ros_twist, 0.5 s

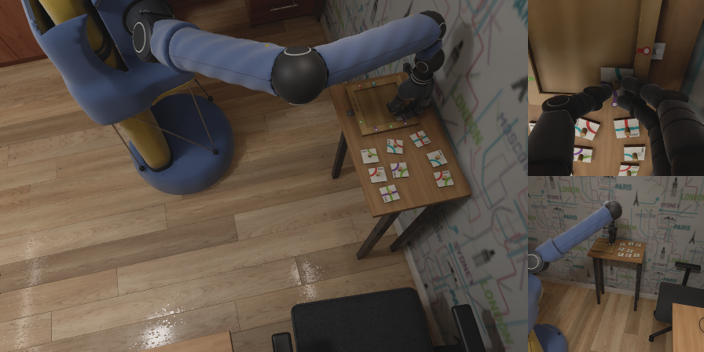R 707 -697 819, 0 0 -100, 97 -26 0, 8, tips 0 -17 176, 15 16 178, -15 11 176. Base. Camera 5 -1180 1994, 14 38 -91, 89 -45 -5

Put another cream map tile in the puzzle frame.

twist: {linear: {x: 0.000, y: -0.001, z: 0.025}, angular: {x: 0.00, y: 0.00, z: 0.00}}
gripper: {position: 0.016}
thumb: {thumb_x: 0.000, thumb_y: -0.003, thumb_z: 0.001}
index: {index_x: 0.000, index_y: 0.000, index_z: 0.000}
middle: {middle_x: 0.000, middle_y: 0.009, middle_z: 0.002}
cmd_vel: {linear: {x: 0.000, y: 0.000}, angular: {z: 0.000}}
